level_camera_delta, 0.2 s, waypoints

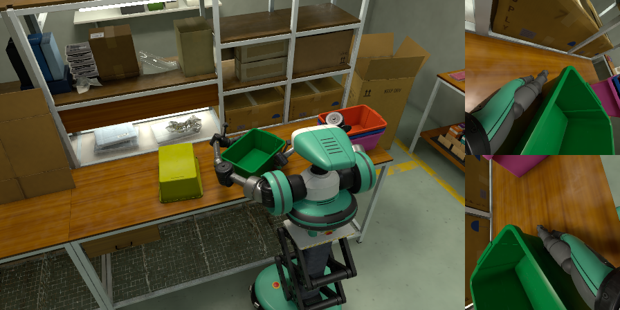R 198 1316 1514, -53 35 77, 71 68 17, 0, tips 64 96 80, 23 81 105, 5 81 109, -13 79 106, -32 68 91. L 58 1320 1614, 93 30 -19, -2 -49 -87, 0, tips 64 -95 80, 23 -80 105, 6 -83 109, -13 -78 106, -32 -69 91. Base. Camera 1401, -2 65 76, 100 3 0

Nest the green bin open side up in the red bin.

R497495501498501503500t500500500i500499501m499495505r500500500l500500500 L506500496499500501500t500500500i500500499m499509503r500500500l500500500 B500500500
